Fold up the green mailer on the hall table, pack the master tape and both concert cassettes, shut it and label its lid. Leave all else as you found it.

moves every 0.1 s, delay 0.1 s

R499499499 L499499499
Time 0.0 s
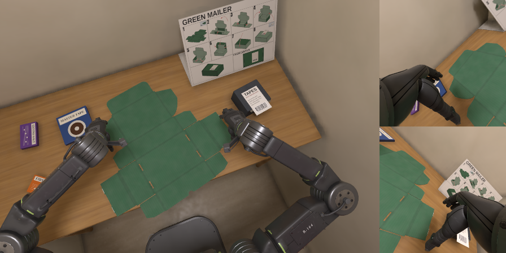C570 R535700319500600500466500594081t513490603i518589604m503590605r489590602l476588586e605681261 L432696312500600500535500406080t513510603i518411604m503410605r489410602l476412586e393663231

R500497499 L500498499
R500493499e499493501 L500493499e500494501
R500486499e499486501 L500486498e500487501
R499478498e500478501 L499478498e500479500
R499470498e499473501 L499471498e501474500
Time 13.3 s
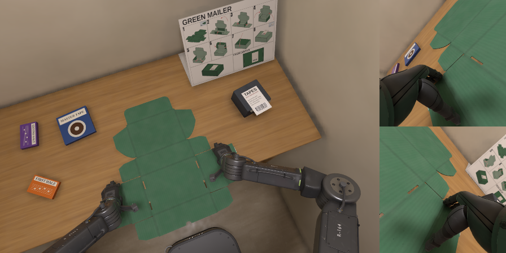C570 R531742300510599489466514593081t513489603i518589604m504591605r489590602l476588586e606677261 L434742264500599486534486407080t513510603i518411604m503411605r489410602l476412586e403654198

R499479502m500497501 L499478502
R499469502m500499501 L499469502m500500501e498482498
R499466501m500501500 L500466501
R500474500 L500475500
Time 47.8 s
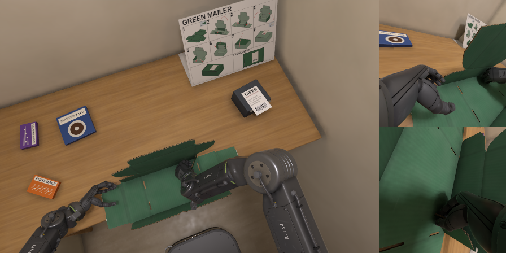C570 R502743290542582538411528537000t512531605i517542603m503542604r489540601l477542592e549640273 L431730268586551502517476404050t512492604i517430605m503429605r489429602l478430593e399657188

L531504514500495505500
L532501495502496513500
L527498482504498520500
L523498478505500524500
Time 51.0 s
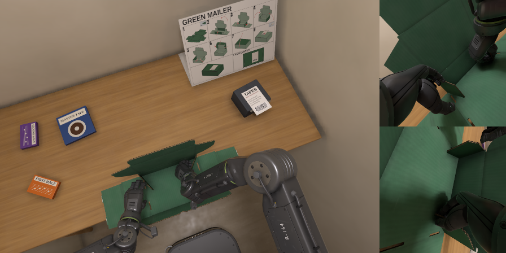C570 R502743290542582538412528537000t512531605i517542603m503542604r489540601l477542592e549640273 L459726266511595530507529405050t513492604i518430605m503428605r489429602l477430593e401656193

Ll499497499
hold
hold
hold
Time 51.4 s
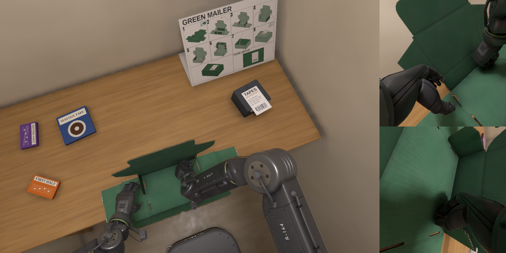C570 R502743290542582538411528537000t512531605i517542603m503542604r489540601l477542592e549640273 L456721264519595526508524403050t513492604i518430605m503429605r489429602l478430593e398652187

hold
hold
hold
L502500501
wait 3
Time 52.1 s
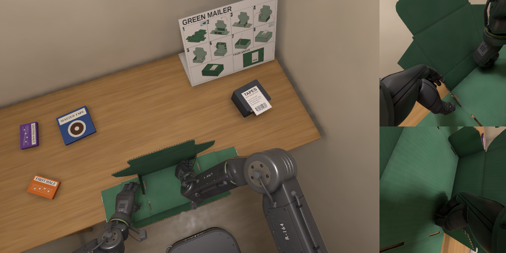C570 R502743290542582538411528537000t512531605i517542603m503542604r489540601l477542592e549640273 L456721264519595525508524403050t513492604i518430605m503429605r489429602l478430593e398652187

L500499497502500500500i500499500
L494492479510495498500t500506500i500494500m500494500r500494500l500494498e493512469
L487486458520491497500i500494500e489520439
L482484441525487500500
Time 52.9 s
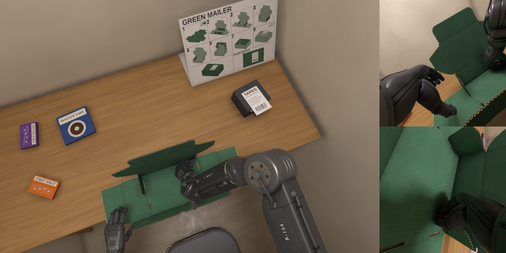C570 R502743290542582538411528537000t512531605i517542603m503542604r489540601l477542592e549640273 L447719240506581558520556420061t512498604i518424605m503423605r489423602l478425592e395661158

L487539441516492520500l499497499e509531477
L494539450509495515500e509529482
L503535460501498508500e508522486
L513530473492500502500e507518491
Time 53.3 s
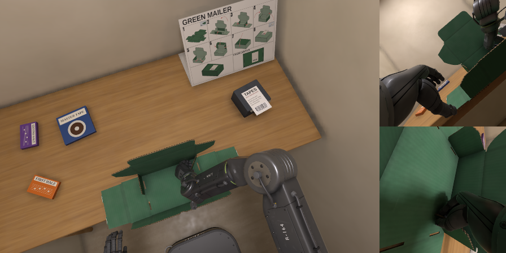C570 R502743290542582538411528537000t512531605i517542603m503542604r489540601l477542592e549640273 L444730224488573567514569429061t512498604i518424605m503423605r489423602l477423591e398669151

L520527484487500499500e505516498
L524521496486500498500e506519505
L526516505489500498500e507522509
L526513510491500498500e508524510
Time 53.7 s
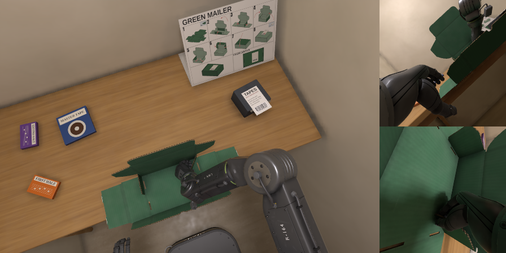C570 R502743290542582538411528537000t512531605i517542603m503542604r489540601l477542592e549640273 L450738220489581558515559420061t512498604i518424605m503423605r489423602l477423591e400675152

L525511512493500498500e509525509
L519508509495500499500
hold
hold
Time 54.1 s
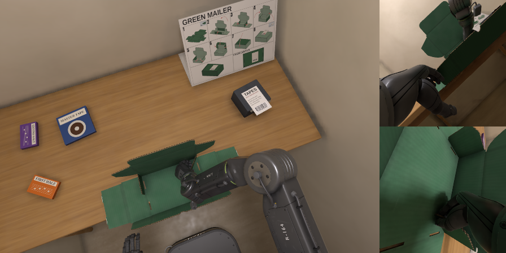C570 R502743290542582538411528537000t512531605i517542603m503542604r489540601l477542592e549640273 L456741223490585552516553417061t512498604i518424605m503423605r489423602l477423591e402682154

hold
hold
L497494513499499499500t500502500i500497500m500498500r500498500l500497499
L494489525498498498500
L493485536496495496500t500503500m500497500r500497500l500497499
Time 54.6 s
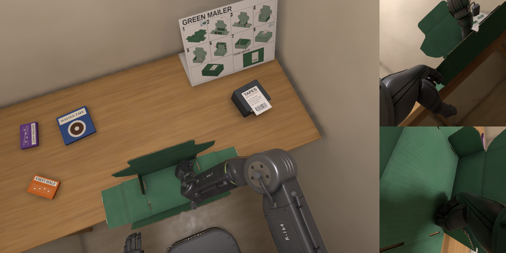C570 R502743290542582538411528537000t512531605i517542603m503542604r489540601l477542592e549640273 L456741224490585552516553417062t512498604i518423605m503423605r489423602l477423591e402682155

L496485540495493494500t500501500i499500500m500499500r500500499l500499500
L501487541494491492500i500501500r500501500
L507489539494489490500t500499500r500501500
L514491535494488488500
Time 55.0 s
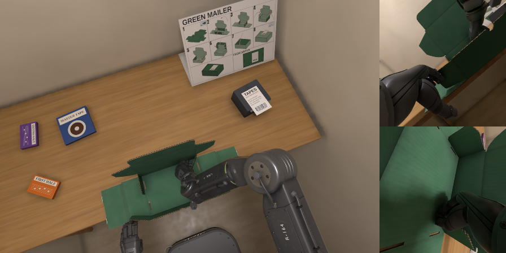C570 R502743290542582538412528537000t512531605i517542603m503542604r489540601l477542592e549640273 L454737235492588547525548416066t512500604i517422605m503422605r489421602l477420590e402682160

L521493531495487486500i500498500e516525529
L527494527495490487500i500497500m500501500e521530523
L529495524495493489500t500497500i500501500m500503500r500503500l500501500e524532517
L525496518496497493500t500491500i501508500m500508500r500508500l500506502e519525513
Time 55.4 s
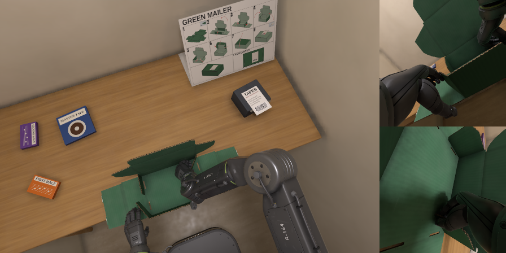C570 R502743290542582538411528537000t512531605i517542603m503542604r489540601l477542592e549640273 L461735246500592540543536417065t512500604i517423606m503422605r489422602l477420590e408691171

L518497511497501496500t500487500i501510500m500512500r500512500l500510502
L512498507497505500500t500488500i501510500m500512500r500512500
L509499505496508504500t500496500i500501500m500501500r500505500l500506500
L508499506496510506500t501486498i500507499m500503499r500504500l500506500
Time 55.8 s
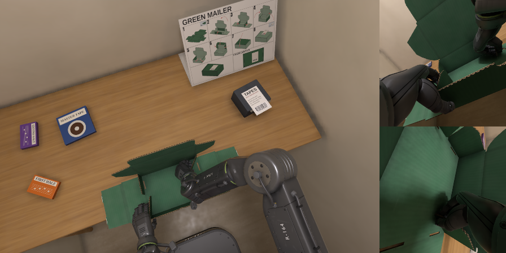C570 R502743290542582538411528537000t512531605i517542603m503542604r489540601l477542592e549640273 L466734250504593536544531416041t512487604i518433606m503434605r489435602l477430592e411695174

L509499506496511506500t502474494i500513498m500505499
L509498505496510506500t504468490i500517496m500509498
L509498504496509505500t504474491
L509498504496507505500t504478491i499515496m500510498r500506500l500506500
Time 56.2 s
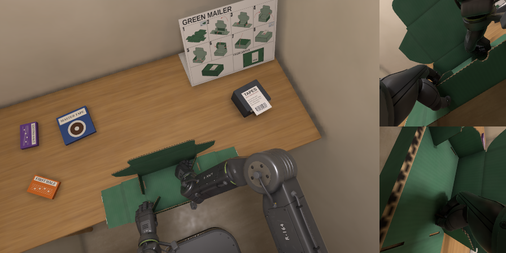C570 R502743290542582538412528537000t512531605i517542603m503542604r489540601l477542592e549640273 L469734251502595532532530410015t512470601i518444604m503440604r489437602l477435592e411694177

L509498503497507504500t503486495i499513497m500509499r500509500l500509500
L509498503497506504500t502490497i500512497r500509500l500508500
L510497502497506504500t503488496i500514496m500505500r500507500l500506500
L511498502497505503500t503486495i500515495m500504500r500505500l500505500
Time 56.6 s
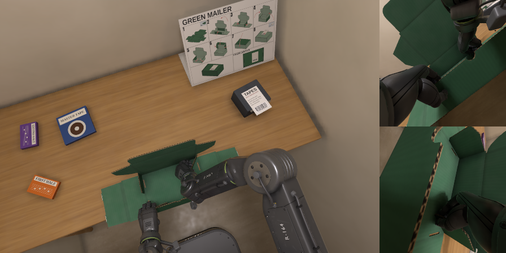C570 R502743290542582538412528537000t512530605i517541603m503542604r489540601l477542592e549640273 L470733252499596528524527407002t512464600i517449604m503449603r489446602l477444592e411694179

L511498502497504503500t504483493m500504499r500504500l500505500
L512499501t504482492i501515494m500504499r500504500l500504500e508509504
L513498501498502502500t504484493i501513495e514519496
L516497501498503501500t504487495i500510496m501501500e528537481
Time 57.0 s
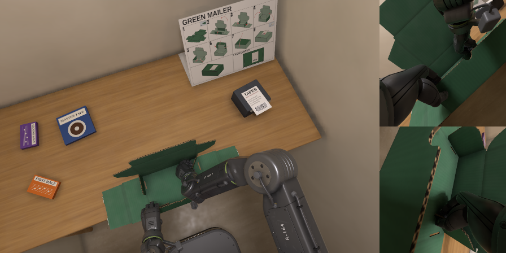C570 R502743290543582538412528537000t512530605i517541602m503542604r489540601l477542592e549640273 L472733251497597525521525405002t511466602i517450604m503452603r489450602l477449592e412694181

L512498501497502502500t503490496i499508497m501500500e540548467
L508499500t504493498i500505498m500498501e536541468
Lt505495499i501504499m500497501e524525478
Lt505496499i501503499
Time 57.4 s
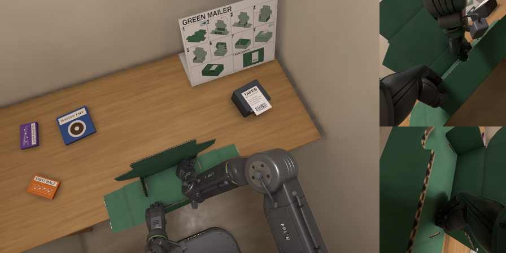C570 R503743290542582538412528537000t512530605i517540602m503542604r489540601l477542591e549640273 L476732251496598522518522404006t510469603i517450604m504451603r489452602l477450592e423707172

L500500501501500500500t503498500i500502500
L495496502503499499500t500499500i500501500m500501500
L490492503504497497500t498500500i499500500r500499500l500499500
L486488502506496496500t498500499i500498499m500500499r500498500l500498500
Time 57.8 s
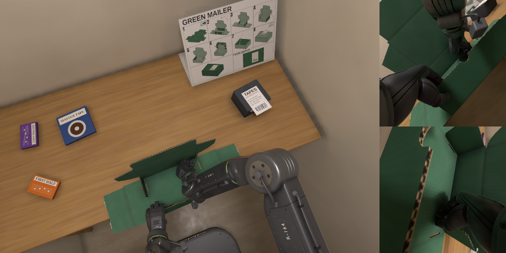C570 R503743290542582538411528537000t512530605i517540602m503542604r489540601l477542591e549640273 L475732251497597523519523405009t512471604i517450605m504450604r489452602l477450592e423708170

L485485501506494495500t498500499i500497500m500498500r500497500l500497500
L487482498506493495500t499500499i500496500m500497500r500497500l500497500
L489481496505493495500t499504500i500494501m500494501r500493500l500493500
L491480495504493495500t500511500i500488501m500488501r500488500l500489500e505505488
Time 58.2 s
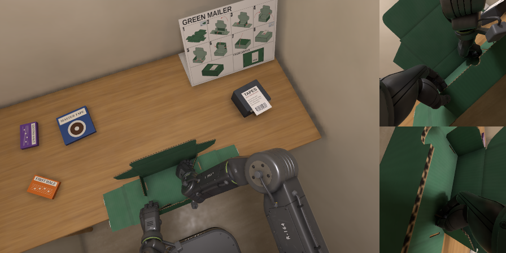C570 R503743290542582538412528537000t512530605i517540602m503542604r489540601l477542592e549640273 L471727252500596529526528408015t511475604i517446605m504448604r489449602l477447592e421706167

L492481495504493496500t501519500i500484500m500483501r500483500l499484500e518516481
L494486496503494497500t502525499i500482500m500482501r500481500l500484500e522518482
Lt503522498i500489500m500487500r500486500l501488499
Lt501508500m500493500
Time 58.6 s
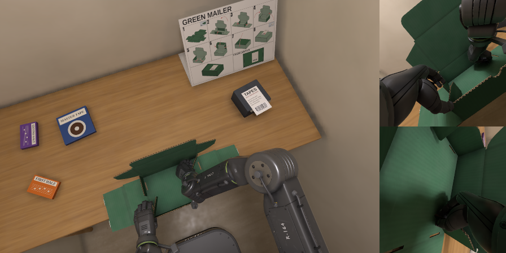C570 R503743290542582538412528537000t512530605i517540602m503542604r489540601l477542592e549640273 L469722250503595533534530411056t512497604i517427605m504429605r489429603l476428592e426710162

Lt500497501l501497499
Li500499500
Lt500495501
hold
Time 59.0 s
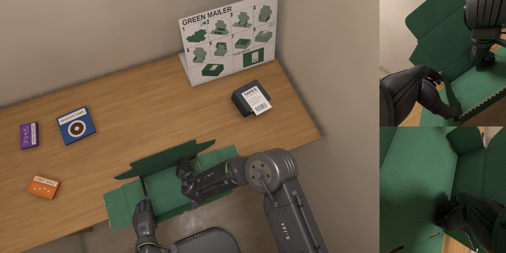C570 R503743290542582538412528537000t512530605i517540602m503542604r489540601l477542592e549640273 L468721250502594533535530411061t512499604i517425605m504425605r489424602l477424591e426711162

Lt500499500
L500500499
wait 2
L486508483509493500500t500506500i500494500m500494500r500494500l499494498e506500460
L473517467517486501500t500511499i500489499m500488500r500488500l499491496e506492427
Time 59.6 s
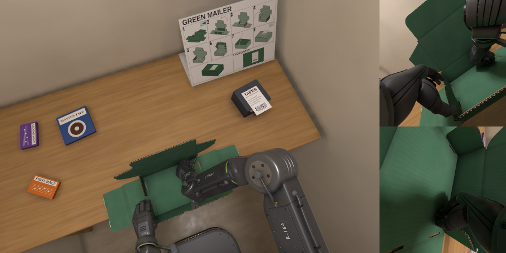C570 R503743290542582538412528537000t512530605i517540602m503542604r489540601l477542592e549640273 L468721250502594533535531411060t513497605i517424605m504424605r489424603l477423591e426711161

L462524452523486506500t500512498m500487500r500490500l500492496
L458527446523491512500t499509498r500493499l500494497
L459527445520503520500t500504499i500496499r500496499l500496498
L463529447517511525500e472441448
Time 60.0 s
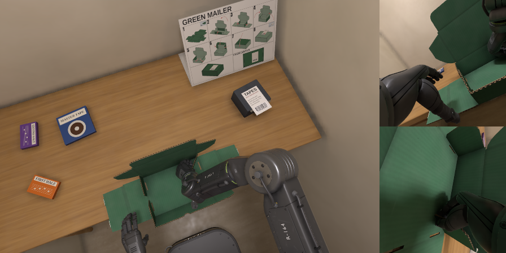C570 R503743290542582538412528537000t512530605i517540602m503542604r489540601l477542592e549640273 L456728237491584553544551426080t513510603i517414605m504411605r489412602l477415587e426706138

L475536452515511523500
L488545459515506517500
L498551468517501507500
L503551478520497500500
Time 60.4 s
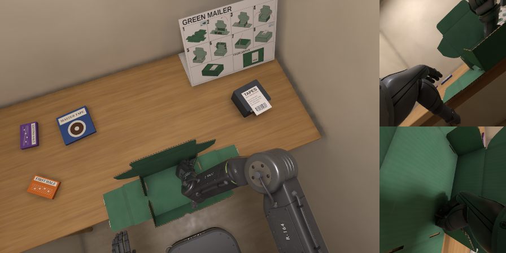C570 R502743290542582538412528537000t512530605i517540602m503542604r489540601l477542592e549640273 L447741222477568570523573436080t513511603i517411604m504410605r489410602l476412586e423693123

L504546490523496493500
L504538500524496489500
L504532508524496485500
L504528514523497483500
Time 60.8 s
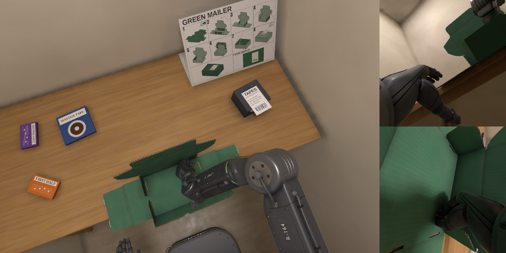C570 R502743290542582538412528537000t512530605i517540602m503542604r489540601l477542592e549640273 L448752220479553582531584455080t513511603i517411604m504410605r489410602l476412586e431701124

L502526521523497482500
L499522527522497483500e534534535
L493513536516497487500e527528534
L489504541510498492500e516519530
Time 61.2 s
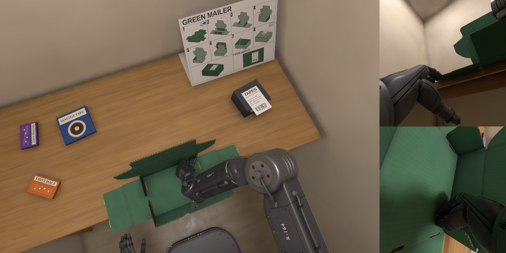C570 R502743290542582538412528537000t512530605i517540602m503542604r489540601l477542592e549640273 L448760227484533593548585478080t513511603i517411604m504410605r489410602l476412586e440712134

L490498533
hold
L497498507500500499500
hold
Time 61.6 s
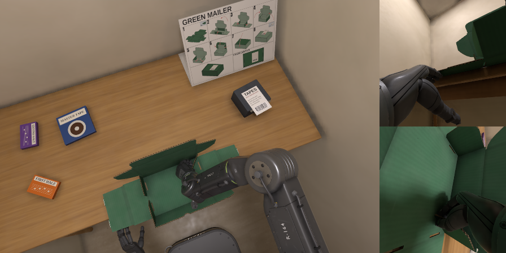C570 R502743290542582538412528537000t512530605i517540602m503542604r489540601l477542592e549640273 L446760237484529595552584483080t513511603i517411604m504411605r489410602l476412586e444717142

L500500500
hold
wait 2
L500485499498501500500t500496502i500504502m500505500r500505500l500503502
L499470498496502501500t500494501i500506501m500503500r500504500l500502501
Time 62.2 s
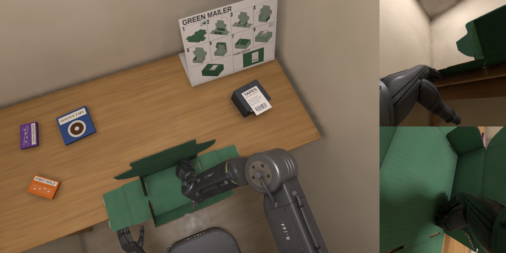C570 R502743290542582538412528537000t512530605i517540602m503542604r489540601l477542592e549640273 L445759237485529594553583483080t513510603i517411604m504412605r489411602l476413586e444717141

L501458498493503502500t500494501m500505500r500505500l500504502
L504453499491504502500t500491502i500504501m500500501r500504500l500503502
L509452501489505503500t500482501i500507501m500504500
L513452502486505503500t500478501i500509501m500505500r500504500l500501501
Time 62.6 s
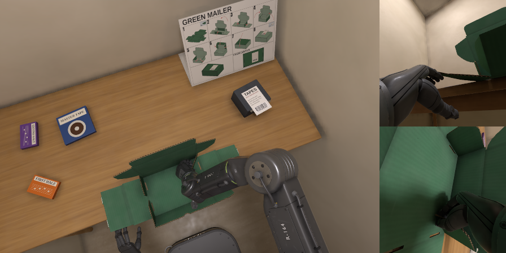C570 R502743290542582538412528537000t511530605i517540602m503542604r489540601l477542592e549640273 L446746237487538592550582473068t513499605i517421606m503415606r489417602l477418589e437711133

L519454504485506504500t501473498i500513500m500508500
L524457506484506504500t501479497i500512499m500509500
L529460509484506504500t500518499i501490498m500500499
L533464510483506503500t499526500i502483498m500497499
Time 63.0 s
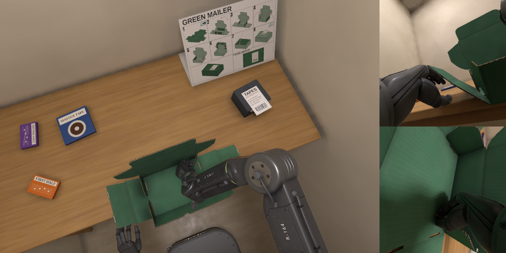C570 R502743290542582538412528537000t512530605i517540602m503542604r489540601l477542592e549640273 L453733238490553584546578456035t514477604i517433606m504424605r489420602l477420590e435706127

L537469512483506503500i502481498m500496500
L539474513483506504500t500505499i501493498m500503500r500505500l500503501
L536482514486507508500t500501500i501497499m500502501r500502500l500501500
L530489513491507513500t500497500i500503500m500502500r500503500l500502501
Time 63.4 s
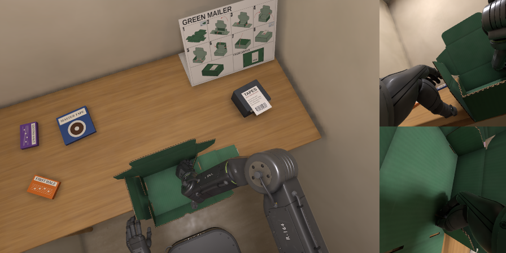C570 R502743290542582538412528537000t512530605i517540602m503542604r489540601l477542592e549640273 L463725241492566575541570442066t513498604i518417604m504422605r489422602l477423591e438709128

L521495511496505513500t500495500i500509501m500505500r500506500l499505500
L513499508501503510500i500510501
L508500507503502507500t503495500i500509501m500505500r500506500l500504500
L506502506504502505500t505495500i501508501m500505500r500504500
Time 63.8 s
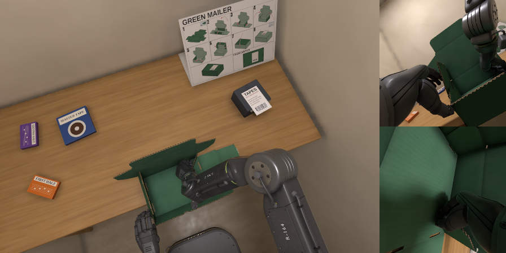C570 R503743290542582538412528537000t512530605i517540602m503542604r489540601l477542592e549640273 L469723245487567573528573437055t507494604i517425605m504428605r489429602l477429592e441713134

L505502506504502504500t506495501m500505500l500501500
L505503506504501504500i501506500m500503500
L505503507504501504500t507499501i501500500m499500500
L505503507504501504500t508487500i501507500m500503500
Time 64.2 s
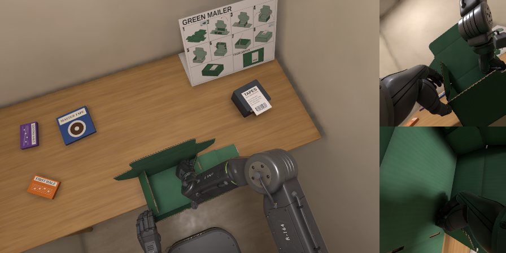C570 R503743290542582538412528537000t512530605i517540602m503542604r489540601l477542592e549640273 L469723246485564575524576440048t504491604i517429605m504432605r489431602l477430592e442714134

L505503506503501503500t509475496i501513499m500507499
Lt510470493i501516498m500509498
Lt510479496i501513499m500506499r500507500l500507500
Lt510487498i501509499m500503500r500510500l500509500
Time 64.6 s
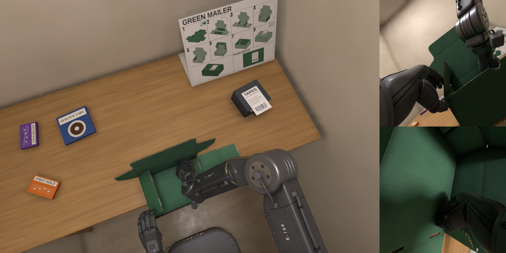C570 R503743290542582538412528537000t511529605i517540602m503542604r489540601l477542592e549640273 L470724247483561577521579442030t503481603i517435605m503440604r489433602l477432592e443714135

Lt510495501i501504500m500500501
Lt510497501i501502500m500499501
hold
L501501500499500497500t509500502i501496501m500494501r500494501l500495501
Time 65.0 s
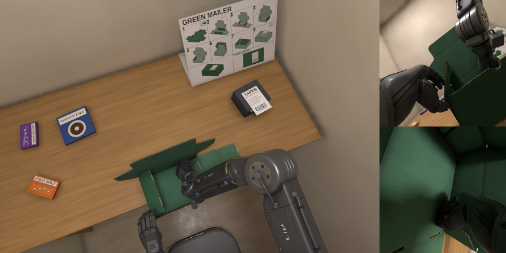C570 R503743290542582538412528537000t511530605i517540602m503542604r489540601l477542592e549640273 L470724247483561577521579442033t503484603i517437605m503440605r489441602l477439592e443714135

L500500497498499495500t507511502i501488501m500484501r500486502l500485499
L499500494497498493500t509519501i501484500m500482501r500479501l499479497
L498501493497497492500t510520500i501483499m500483499l500484496
L497500492497497492500t509516498i501486498m500490499r500488498
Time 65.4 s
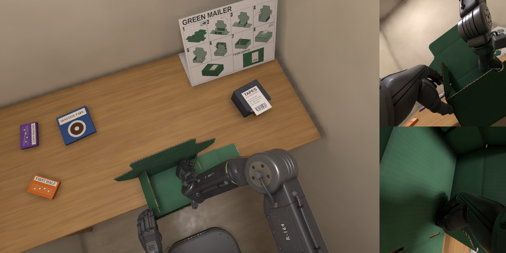C570 R503743290542582538412528537000t511530605i517540602m503542604r489540601l477542592e549640273 L470724246486564576526576441061t509498605i517424606m503424606r489424604l476421590e443714134

L496500491497497492500t503506499i501490498
L496499490496497492500t500501500r500497499
L497500490496497492500t499498501i501498500l500499500
hold
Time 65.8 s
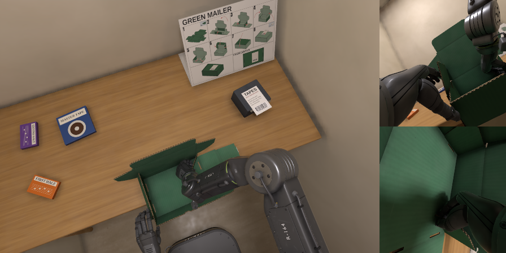C570 R503743290542582538412528537000t512530605i517540602m503542604r489540601l477542592e549640273 L469724243489568573534571439080t513507604i518411604m503416605r489416602l477417588e443713132

L499500496i500502501
Li500504501
Li500505502
Li500505502
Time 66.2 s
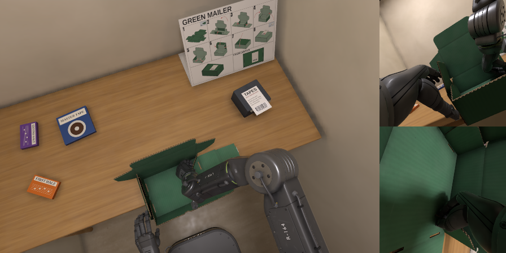C570 R503743290542582538412528537000t512530605i517540602m503542604r489540601l477542592e549640273 L469724241491569572538569438078t513505605i518413604m503416605r489416602l477417589e443712130

L501500500500500501500
L504500502500501505500e499502505
L508500505500502509500i500501500
L508500505500502508500
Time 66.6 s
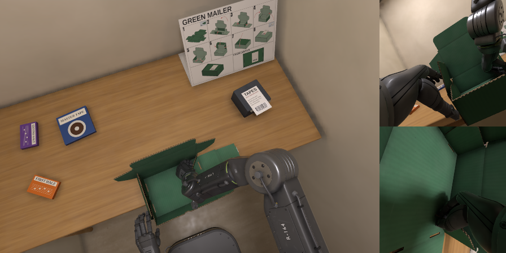C570 R503743290542582538412528537000t511530605i517540602m503542604r489540601l477542592e549640273 L469724242489569572536570438076t513505605i517416606m503416605r489416602l477417589e443712131

Li501500499
Li501498498
Li501497498
Li502496497
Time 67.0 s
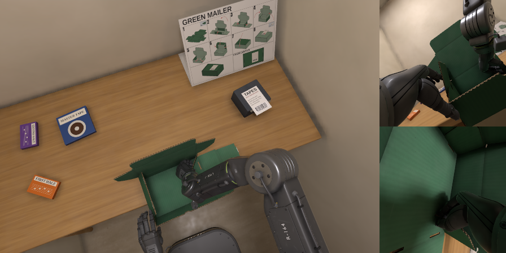C570 R503743290542582538412528537000t511530605i517540602m503542604r489540601l477542592e549640273 L471724243486568572531572438075t513505605i517418606m503416605r489416602l477417589e443714133

Li502494496
Lt499498500i501497498m500503500r500503500l500501501
L501500501500500501500i500502500m500501500
L502500502501500502500t500492501i499509502m500503500
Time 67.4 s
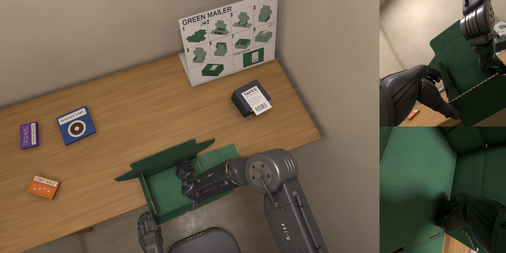C570 R503743290542582538412528537000t511530605i517540602m503542604r489540601l477542592e549640273 L471724243486568572531572438075t513504605i518414604m503418605r489418602l477418589e443714133

L503500503t500483501i500514502m500505500
L503500503502501502500t501481501i500515502m500506500r500506500l500505502
L502500503502501502500t501476499i500516501m500507500
L502501503502501502500t501489499i500509500m500503500r500505500
